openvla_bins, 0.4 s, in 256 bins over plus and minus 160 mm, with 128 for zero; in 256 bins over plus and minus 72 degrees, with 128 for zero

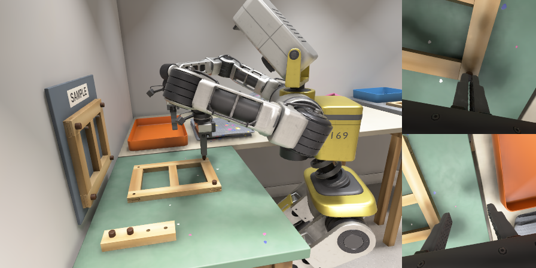R -109 -39 1002, 5 95 32, -15 -31 94, 60. L 11 66 922, 5 95 32, -16 -31 94, 5. Base. Camera 408, -5 -95 -32

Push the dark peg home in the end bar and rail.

128 128 128 128 128 128 140 128 132 129 128 128 128 0 128 128 128
